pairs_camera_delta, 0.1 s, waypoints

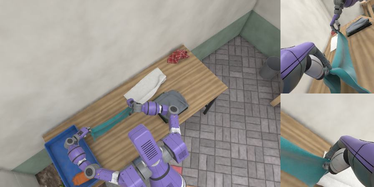R -91 115 1957, 0 37 93, -57 -76 30, 0, tips 16 42 123, 20 59 126, 4 56 125, -13 50 122. L -439 337 1846, 26 14 95, -52 85 2, 0, tips 10 -49 120, 21 -54 125, 4 -60 126, -12 -51 122. Base. Camera 1983, -5 -43 -90

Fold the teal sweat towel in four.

R: position x=-1 y=-1 z=+0 rotation rx=-0.1 ry=+0.0 rz=+0.1 grip=-1 thumb thumb_x=+4 thumb_y=+34 thumb_z=-19 index index_x=-1 index_y=-27 index_z=-12 middle middle_x=+1 middle_y=-12 middle_z=-6 ring ring_x=+0 ring_y=+0 ring_z=+0 | L: position x=-1 y=-1 z=+0 rotation rx=-0.1 ry=-0.2 rz=+0.0 thumb thumb_x=+10 thumb_y=-28 thumb_z=-17 index index_x=-2 index_y=+20 index_z=-11 middle middle_x=+1 middle_y=+15 middle_z=-7 ring ring_x=+0 ring_y=-1 ring_z=+0 | base forward=+0 left=+0 turn_left=+0.0
